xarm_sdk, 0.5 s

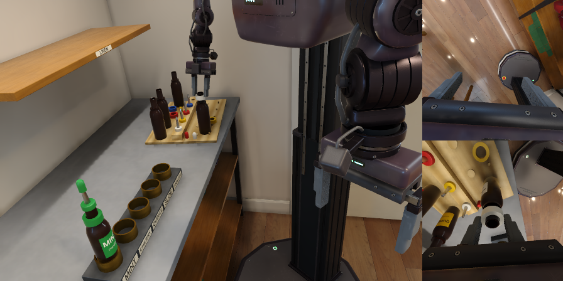R 27 -466 185, 26 11 -96, -40 91 0, 41. L 335 366 297, 0 0 -100, 0 -100 0, 110. Base. Camera 678 529 637, -49 -72 -49, -79 61 -11
right.set_servo_cartesian([27.0, -465.5, 185.4, -179.8, 16.7, -156.1])
right.set_gripper_position(314)
left.set_servo_cartesian([335.3, 365.6, 296.6, 179.9, 0.1, 0.0])
left.set_gripper_position(850)
base.move(0.0, 0.0, 0.0)

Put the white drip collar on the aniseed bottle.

right.set_servo_cartesian([28.4, -466.3, 171.6, -180.0, 16.3, -156.2])
right.set_gripper_position(429)
left.set_servo_cartesian([335.8, 365.3, 296.6, 180.0, 0.1, 0.0])
